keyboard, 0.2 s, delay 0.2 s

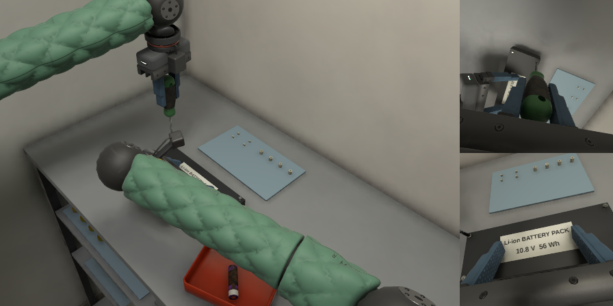R -63 642 633, 53 65 54, 71 0 -70, 100. L -117 505 743, 1 100 0, 60 0 80, 32. Base. Camera 698, 2 67 74, 100 -4 0

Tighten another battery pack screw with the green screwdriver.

L> d1 w1 e24 x31
